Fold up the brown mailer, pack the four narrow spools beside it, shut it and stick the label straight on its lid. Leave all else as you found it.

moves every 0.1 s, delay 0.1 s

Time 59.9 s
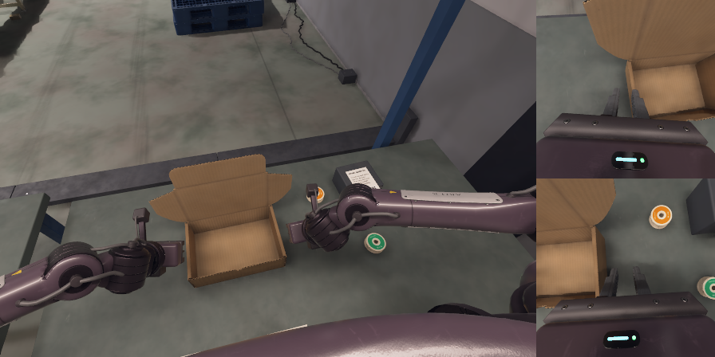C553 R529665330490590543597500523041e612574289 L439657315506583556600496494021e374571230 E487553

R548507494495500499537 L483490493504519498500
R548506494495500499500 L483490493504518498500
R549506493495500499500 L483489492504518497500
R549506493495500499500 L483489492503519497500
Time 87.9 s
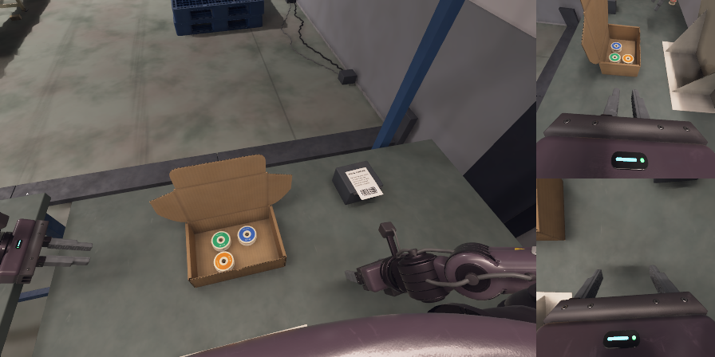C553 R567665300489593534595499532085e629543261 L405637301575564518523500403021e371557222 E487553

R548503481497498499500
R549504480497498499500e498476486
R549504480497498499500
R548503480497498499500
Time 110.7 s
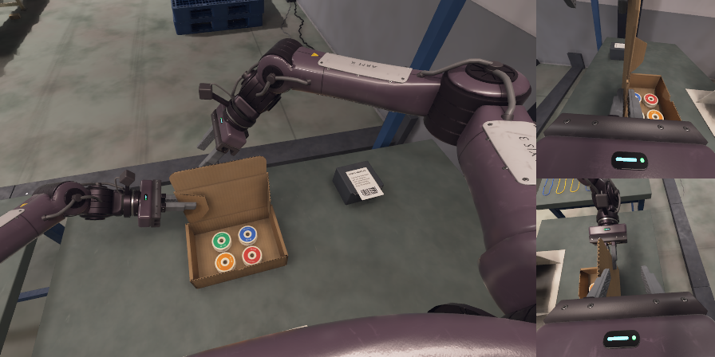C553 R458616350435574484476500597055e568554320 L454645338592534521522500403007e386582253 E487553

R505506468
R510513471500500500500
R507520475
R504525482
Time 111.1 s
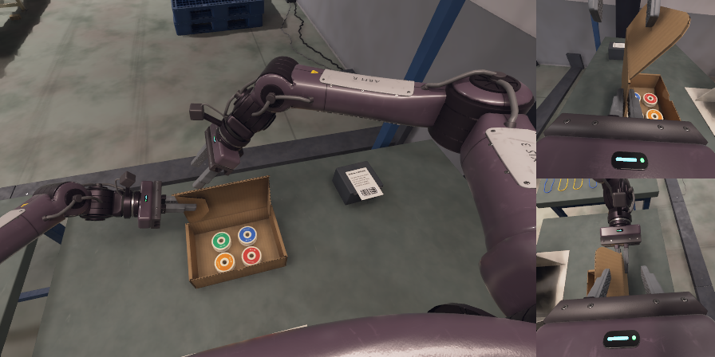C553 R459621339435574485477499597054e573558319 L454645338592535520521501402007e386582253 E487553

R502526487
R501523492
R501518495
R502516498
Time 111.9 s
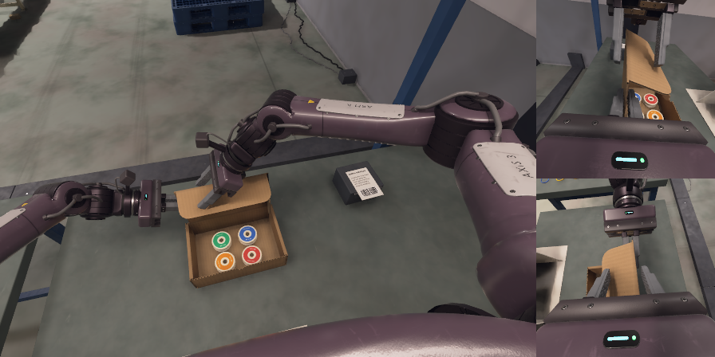C553 R460633336435574484477501597055e573564318 L454645338592534521523500403007e386582253 E487553

hold
R505503493506499501500 L503500492507500502500
R507505484511498503500 L504501486515500504500
R509507479513499503500 L505501483517500504500
R509508479513500503500e518505493 L505502483517500504500
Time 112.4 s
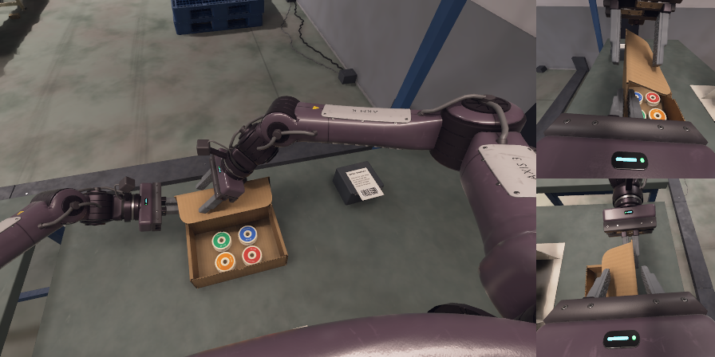C553 R461634331433574490475490596055e579565316 L455645335590534526523515404007e383582245 E487553

R508510481512500503500e516505493 L505503484517500504500
R507511482513500503500e514509492 L505504485517500504500
R507512482513500503500e513510492 L505505485517501504500
R507513482513500504500 L505506484518501504500
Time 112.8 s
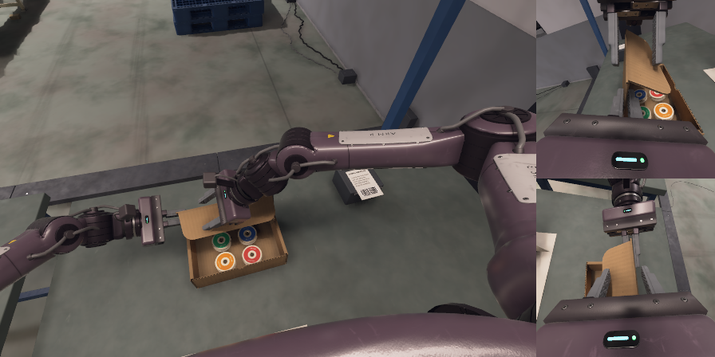C553 R463638323430571503475472593055e585568313 L457647329588532536522540411007e380583237 E487553

R507514484513500504500 L505507485518501504500
R506515485513501503500 L505507485517501505500
R506516486513501503500 L505508486517501505500
R506518487513500503500 L505510487518501504500
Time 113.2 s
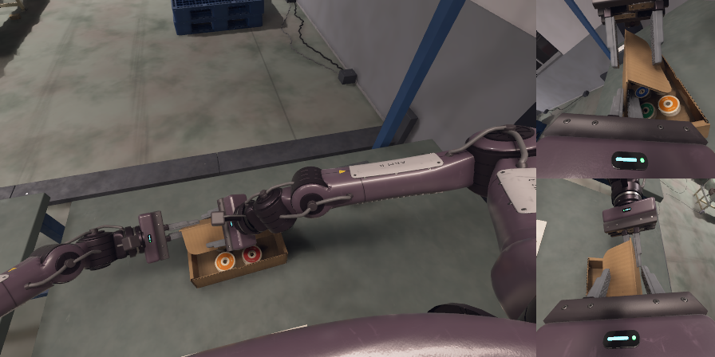C553 R465644315427566516478454586055e589574309 L458650323585528544517563425007e379583231 E487553

R505519489513500503500 L505511487518501504500
R505519490513500503500 L504511488517501504500
R505519491513501504500 L504512489517501504500
R504520492513501504500e494519492 L504513489517501504500
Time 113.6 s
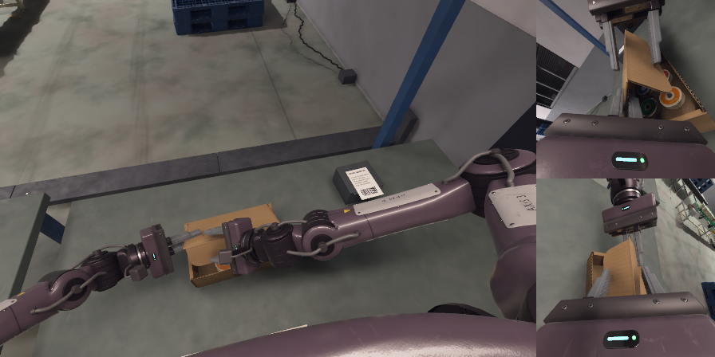C553 R467652310423558527480438576055e590583304 L459655319584522550512582444007e381587229 E487553

R503520493512500503500 L504514490517501504500
R503519495512500503500 L503513491516501504500
R502512497508501502500 L503509493510501502500
hold
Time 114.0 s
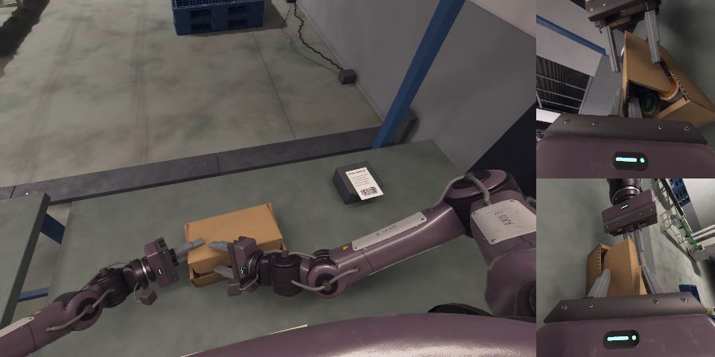C553 R468661307421549536483425564055e587590301 L460661316582515555507593465007e384591228 E487553

hold
hold
R500495500493498498500
R501493498485497496514
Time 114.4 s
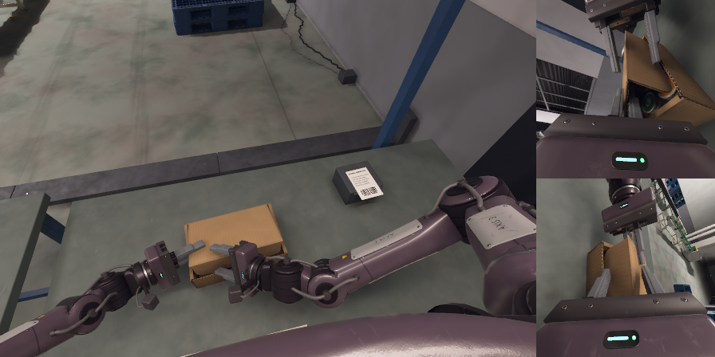C553 R468661307421550536483426565055e587589302 L460661316583514555507594466007e384591228 E487553

R502495496483498496500
R503500492483500495500
R503504490482500495500e498489508
R503504493483500495500 L500500499501500500527
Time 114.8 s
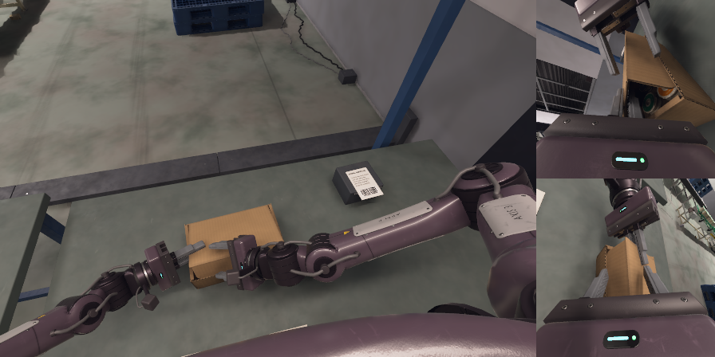C553 R468660305425563520477446581069e589583305 L460661316583514554507594466007e384591228 E487553

R502502496489500497500
hold
hold
hold
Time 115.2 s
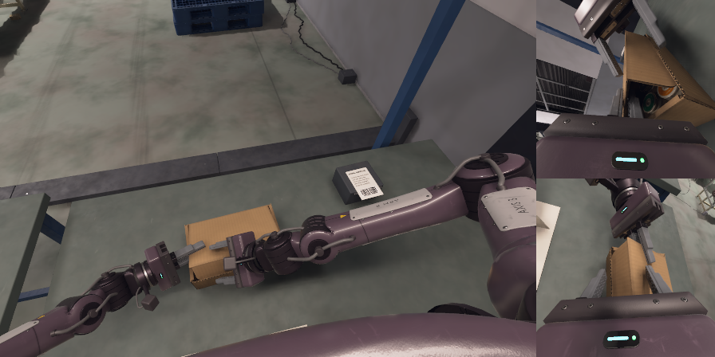C553 R469660304426567512476457587070e588582306 L460661316583514554507594466023e384591228 E487553

hold
L500499499
L494499495
L487500491
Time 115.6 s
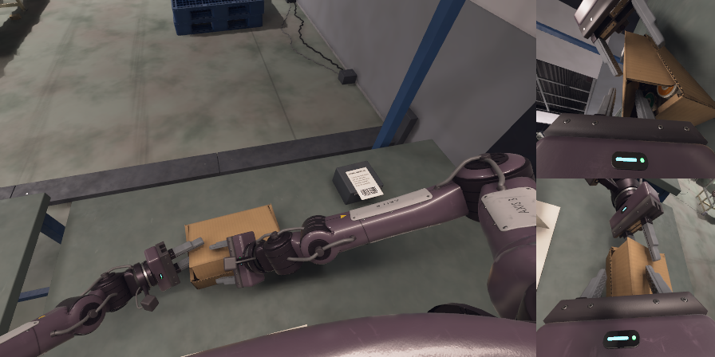C553 R469660304426566512476457587070e588582306 L460661315583513554507594466034e383591227 E487553

L482498488
R502503497498499498500 L480497485
R502508495492499497500 L475495482
R503514492486500495500 L471494481499500500500
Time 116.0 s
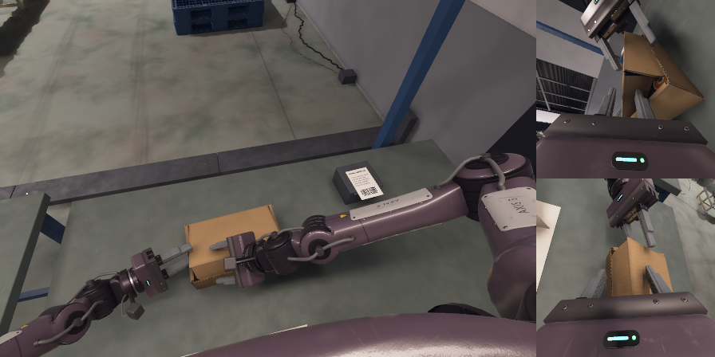C553 R469661304427568511475459588070e588581307 L451661310583514554507594466034e380586223 E487553

R502514493485500495500 L472490485493498499500
R502513495488500496500 L476486491487495498500
R502513497493500498500 L479484493484493498500
R503512498 L479484493483493498500
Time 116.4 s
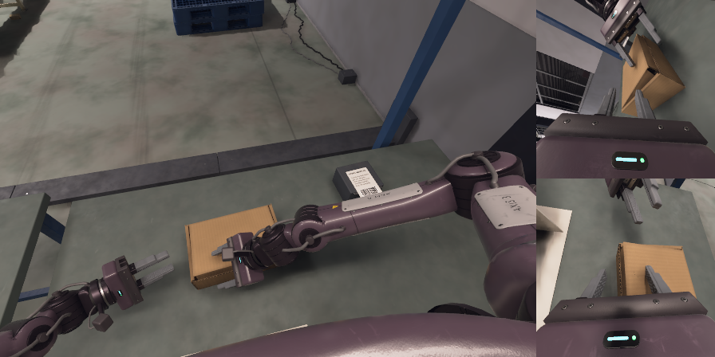C553 R469667301431573497473478594070e585583307 L439656304580520556510588454034e376575216 E487553

R502510499 L479484493483493498500
R501508499 L481485494485494498500
R501505499 L489491496491496499500
L497497499
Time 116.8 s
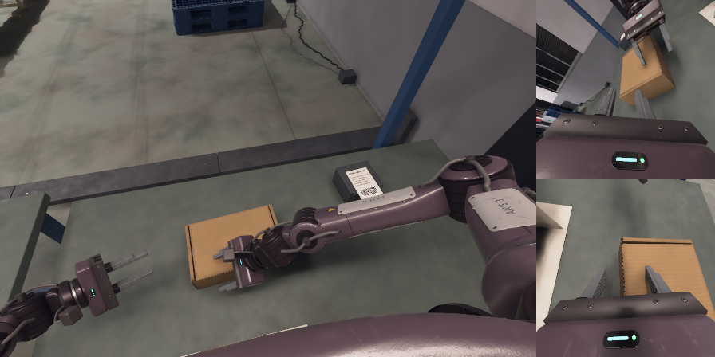C553 R469671302431572497473479594070e584584307 L430650302575531558518575436034e373565212 E487553

L500499500
hold
R502499499499500500460 L501499501499500500466
R503483500500498503500 L505499506492500500500
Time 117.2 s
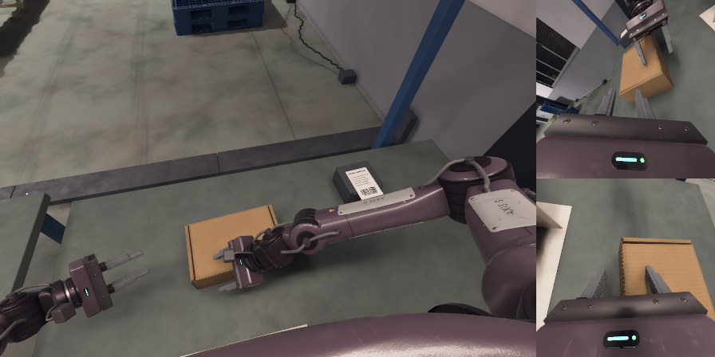C553 R469671302431572497473478594070e584584307 L429650302575532558519574435034e373564212 E487553

R506467502501496507500e517484500 L509498511485499500500
R516465511504496510500e527480495 L511497513482499499500
R527473518507497512500e534481488 L510497513481499499500
R533482522511497513500 L510497513482499500500
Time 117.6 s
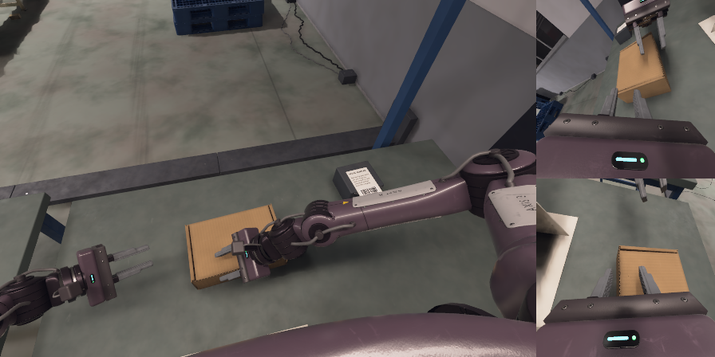C553 R474659305424564496471471591032e596576304 L433649307575543551521558421013e373565215 E487553

R535488525513498513500 L510498513482498500500e501508517
R536492524514499513500 L509498514481498500500e501507523
R537494524514500513500 L510498514481499500500e503511525
R539496523514500512500 L510498514481499500500
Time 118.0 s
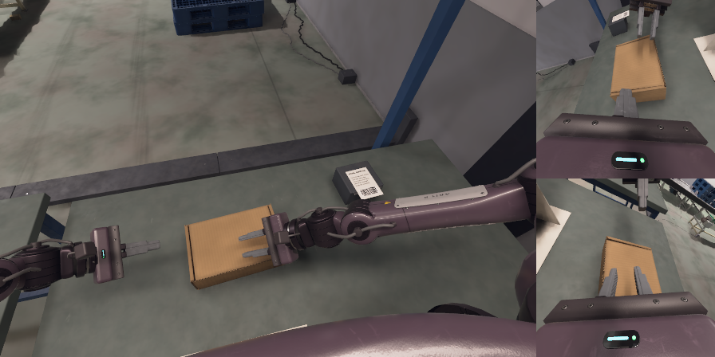C553 R489654315413548505477449583030e608572295 L436648313574555539523533408000e373569223 E487553

R540498521514501512500 L510498513481499499500
R540500519513502511500 L509498513482499499500
R541501517513502510500 L509498512483499500500
R542503514513502509500 L506499507489499500500
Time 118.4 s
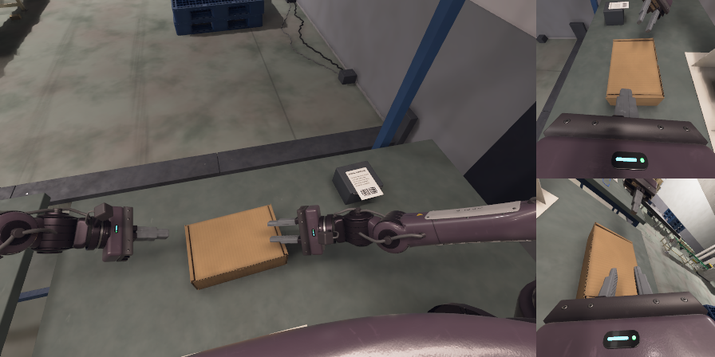C553 R506654325406531515488431571030e614572287 L440648319574563523525506403000e376574236 E487553

R542505513512503508500
R541506511512504507500
R541506510512505507500
R542506511512505506500
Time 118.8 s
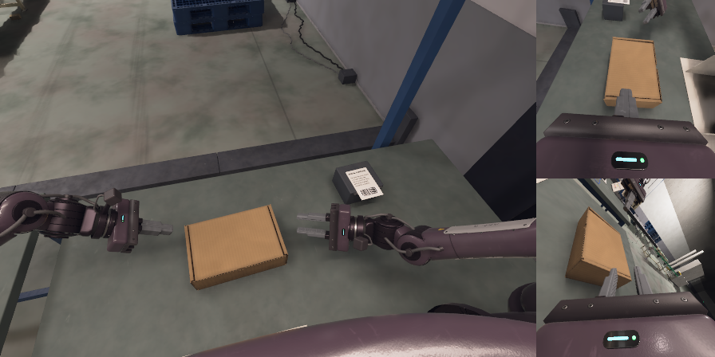C553 R525656331404517524500418557030e615576282 L441648321574564519526499403000e376574237 E487553

R542507512512505504500e494520494 L500499500
R542507512512506503500
R541506512511506503500
R541505511511506502500
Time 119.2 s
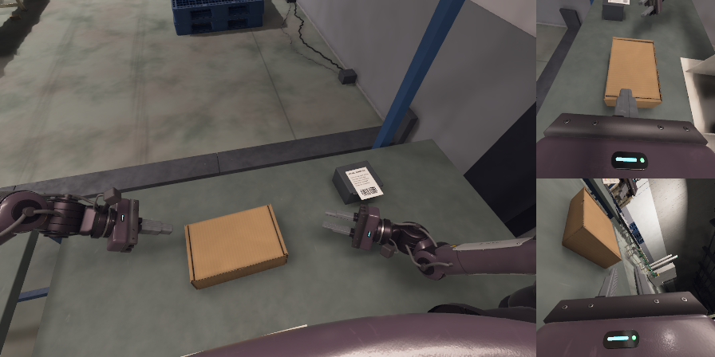C553 R544659336406506533508409541030e613585278 L441648321574564519526500403000e376574237 E487553

R540505511512506501500
R539506511511506500500
R538506512510506499500e477535481
R538507513509506497500e476529486
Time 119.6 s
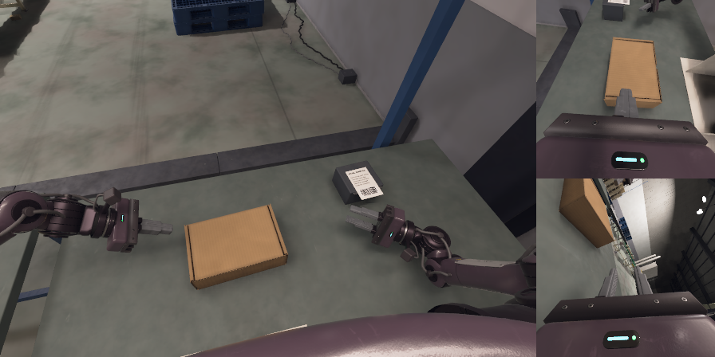C553 R562662341409500541511404524030e605600270 L441647321574564520526500403000e376574237 E487553

R540508514508506495500
R539510516504506494500
R537510520500505493500
R535511523499505491500
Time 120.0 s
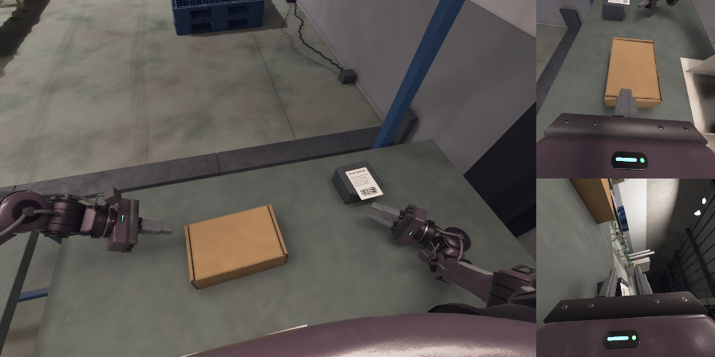C553 R579667348412503548505401515030e597606271 L441648321574564520526500403000e376574237 E487553

R533511524499505491500e490495524
R522508516499503494500e495495517
R509502506
hold
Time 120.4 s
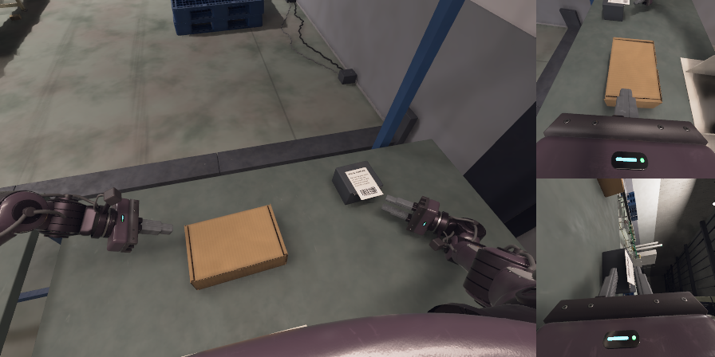C553 R591671355416512552496401516030e595605278 L441648321574564519526500403000e376574237 E487553

hold
hold
hold
L499500499
R497498499 L499501499
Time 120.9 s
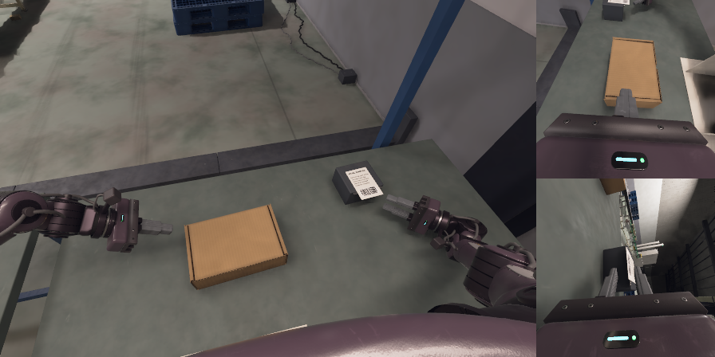C553 R591671356416513553496401517030e595605278 L441648321574564520526500403000e376574237 E487553

hold
hold
L499499499
hold
R497498501 L505501501
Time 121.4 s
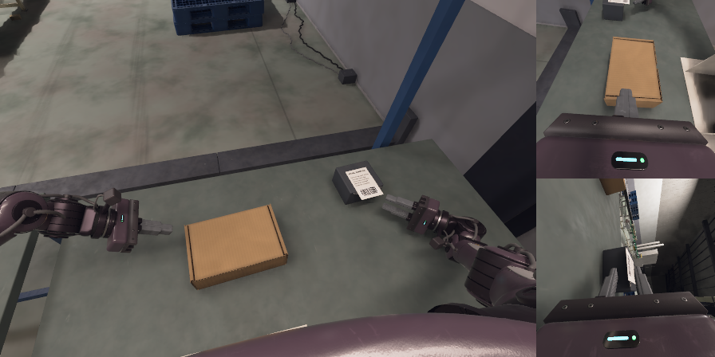C553 R590671356416513553496401517030e595605277 L441648321574564519526500403000e376574237 E487553

R488498506e504497499 L522506508500499500500
R481499511e506496499 L537511515
R479500512e502497502 L543513517500499500500
R481499511e498499504 L538512515500498501500
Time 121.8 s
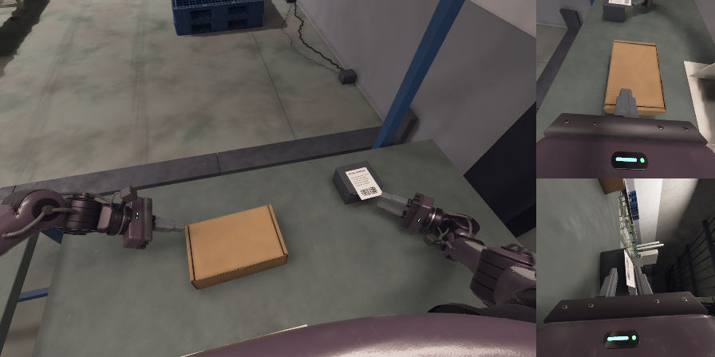C553 R585671360416513552496401517030e597604277 L452651326574564520526499404000e381581245 E487553

R489498505e498500503 L521506507
Re499500502
L499498498
R499498498500500499470
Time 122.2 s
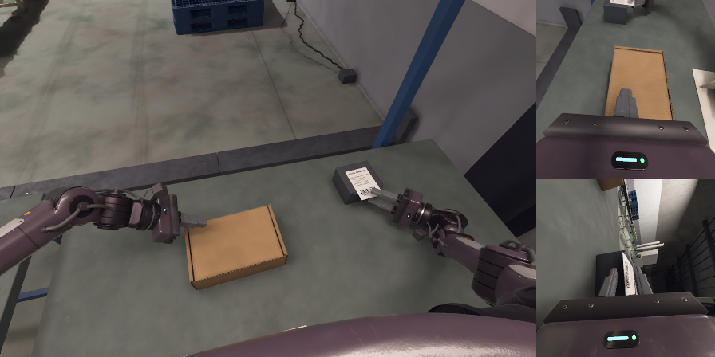C553 R581671362416513553496401517030e596603277 L460654329573565521528500404000e383583247 E487553

R499499499
hold
hold
hold
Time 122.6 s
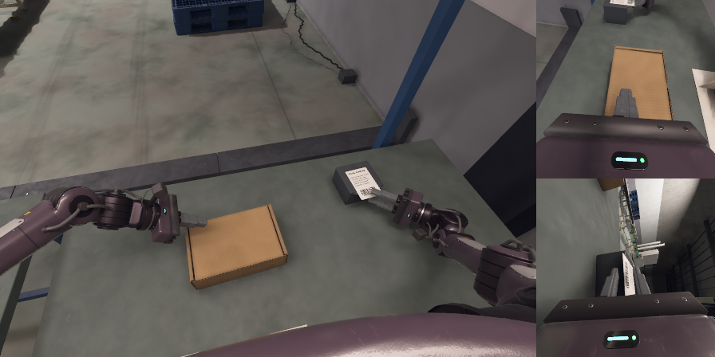C553 R581671362416513553495402517011e597603277 L460654329573565521528500404000e383583247 E487553

hold
R499501498
R499498498
R499493498
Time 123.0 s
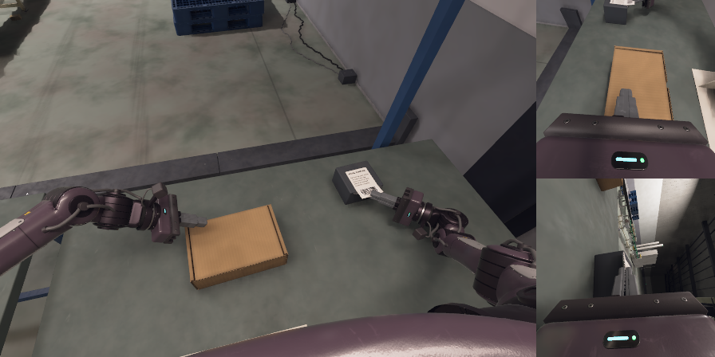C553 R581670362416513553495401516000e598603277 L460654329573565521528500404000e383583247 E487553

R499485498
R498476498
R496462497
R489455493
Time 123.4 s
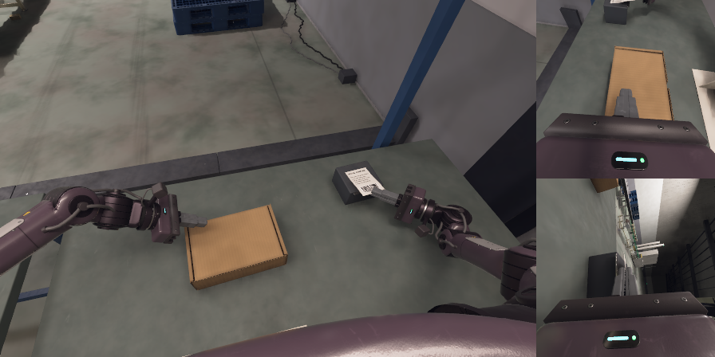C553 R580662362416513553495402517000e610592275 L460654329573565521528500404000e383583247 E487553

R474466484
R460480477
R453490474
R451496474
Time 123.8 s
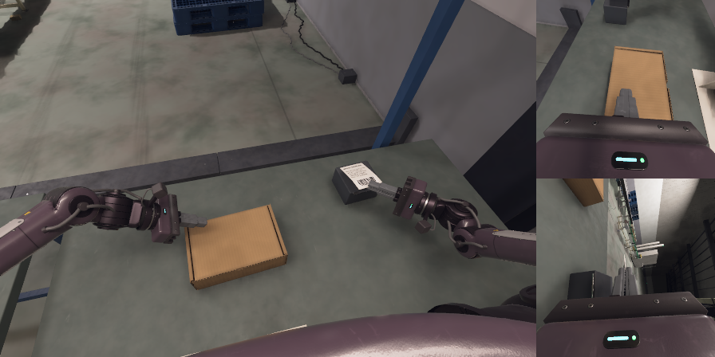C553 R568650355416514553495402517000e620574273 L460654329573565521528500404000e383583247 E487553

R451499474
R452499474
R452499474
R451499474e496505505
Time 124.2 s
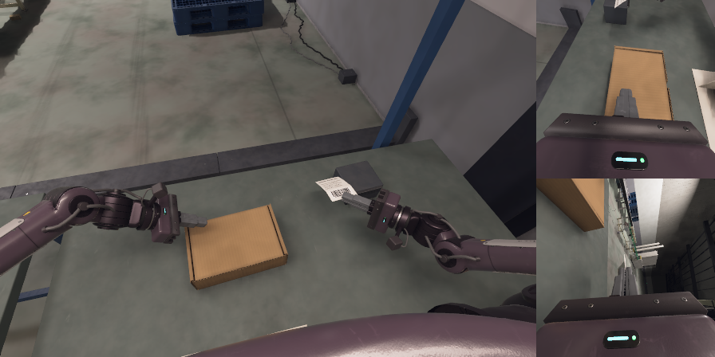C553 R546649344416513553495402517000e621572273 L460654329573565521528500404000e383583247 E487553

R451499474e494509506
R452499475e493512505
R453500474500500500500e492515505
R452500474
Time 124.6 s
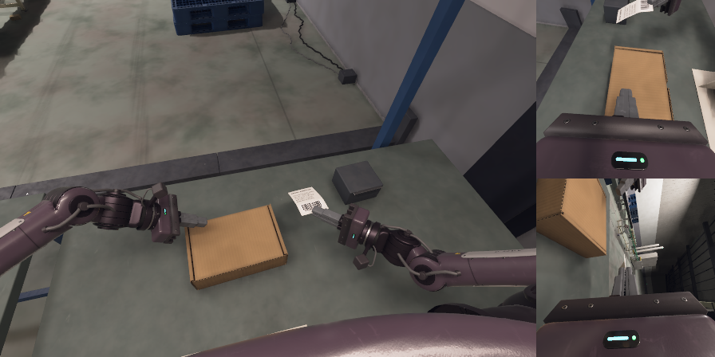C553 R525650333416513553495402517000e619577275 L460654329573565521528500404000e383583247 E487553

R452500474
R452500475
R452501476
R452502477
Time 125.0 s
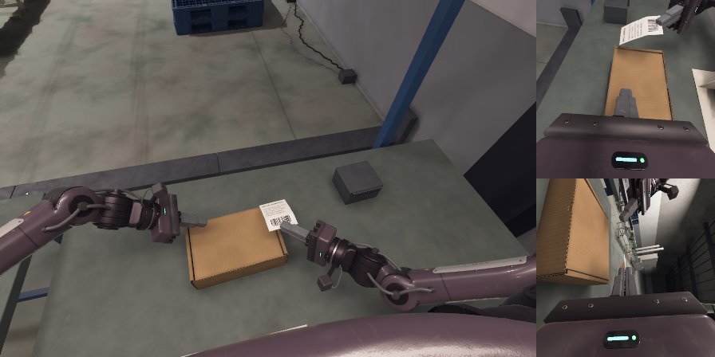C553 R504650323416513553495401516000e612587276 L460654329573565521528500404000e383583247 E487553

R451504479e473530506
R457504483e473527506
R476503490
hold
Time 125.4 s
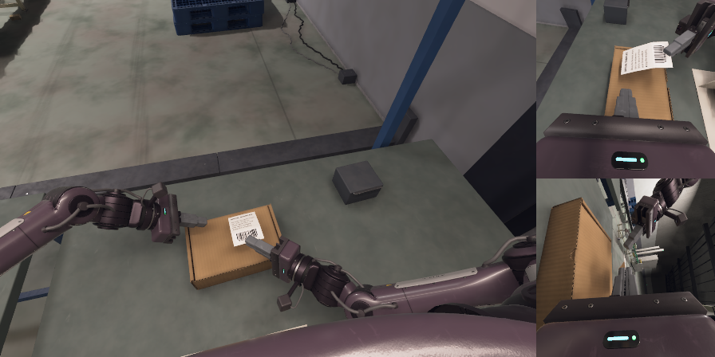C553 R485651315416513553495401517000e603598278 L460654329573565521528500404000e384583247 E487553

L501499499
hold
hold
hold
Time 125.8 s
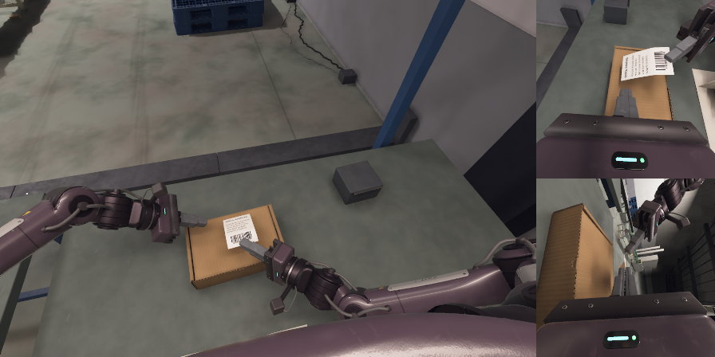C553 R485652314416513553495402517000e603598278 L460654329573565521528500404000e383583247 E487553

hold
R501500500
hold
hold
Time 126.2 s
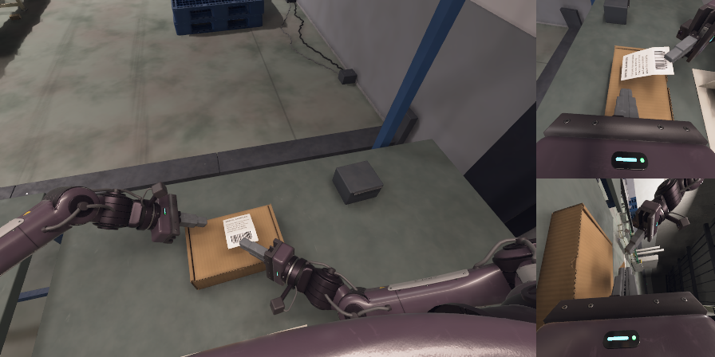C553 R485652315416513553495402517000e603598278 L460654329573565521528500404000e384583247 E487553

R501511499
R501523500 L503500500
R500523499 L517502504
R500518499 L532504508
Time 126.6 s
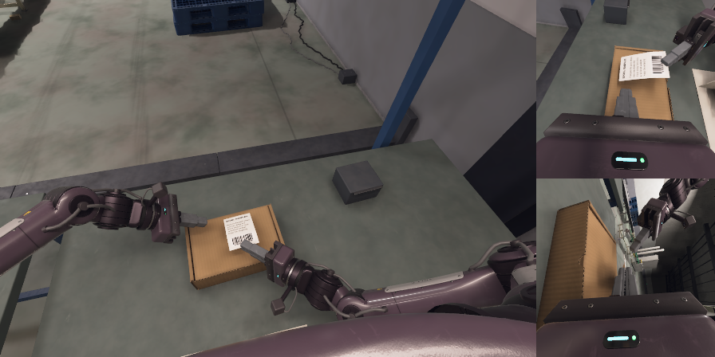C553 R485658315416513553495401516000e600601277 L461654330573565521528500404000e385584249 E487553

R501516499 L538507510
R501514499 L537512510
R501508499 L530521507
L520528505
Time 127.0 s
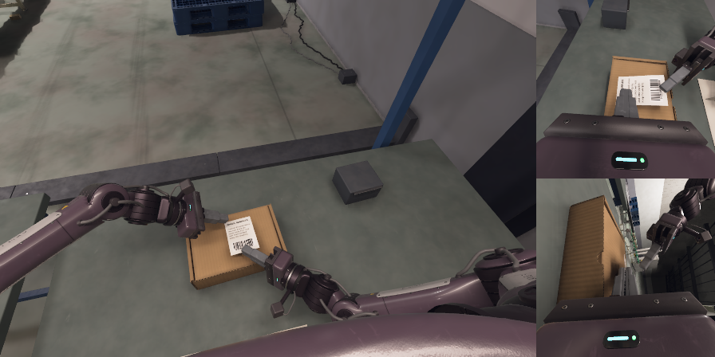C553 R485665315416513553495402517000e597604276 L477659334573565521528500404000e393590257 E487553

L509525502
R499499499500500500512 L503518500e508504505
L500509498
L499504498
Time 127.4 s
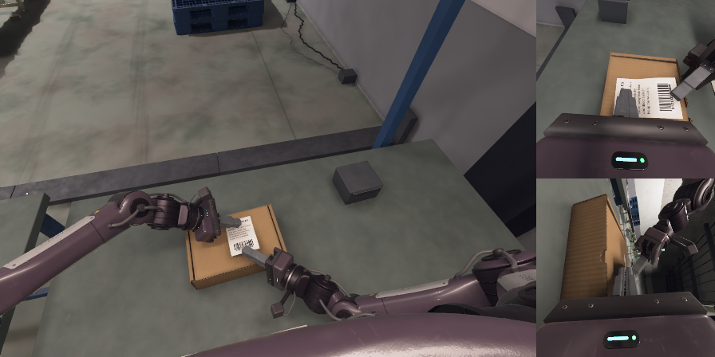C553 R485665315416513553495402517000e597604276 L481668336574564521528500404000e397593259 E487553

hold
hold
hold
hold
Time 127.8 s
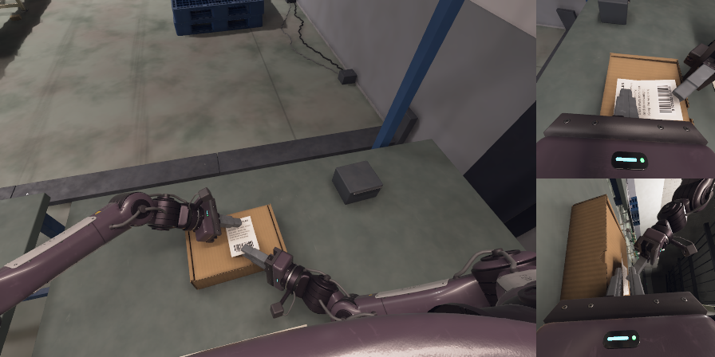C553 R485665315416513553495402517012e597604276 L481668336574564522528500404000e397593259 E487553

hold
R501500498
R508500494
R517500489
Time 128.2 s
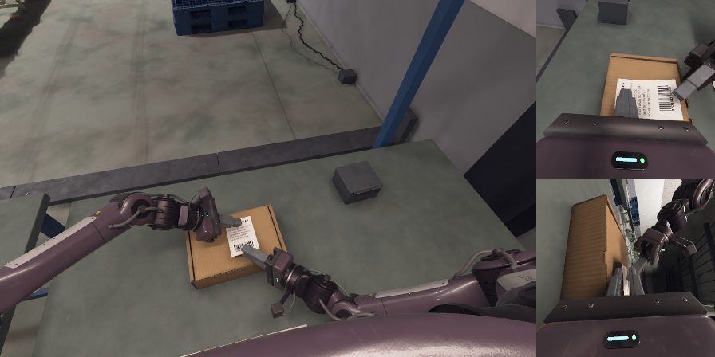C553 R485665315416513553495402517012e598604276 L481668336574564522528500404000e397593259 E487553

R524499485
R527499484500500500538 L499504497
R525493490 L499498496
R522488499 L500493494
